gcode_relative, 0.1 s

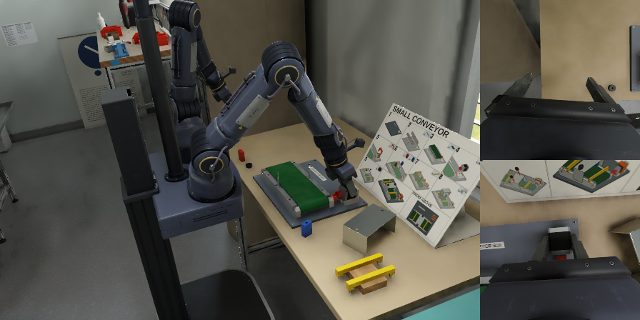R 488 -272 55, 34 0 -94, 0 -100 0, 42. L 308 338 176, 47 -5 -88, -9 -100 0, 110. Base. Camera -131 -1217 789, 23 85 -47, 94 -32 -11

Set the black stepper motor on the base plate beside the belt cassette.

T1 G91 G1 X-3.5 Y2.1 Z-2.4 A0.2 B-1.0 C-0.1 S31.7
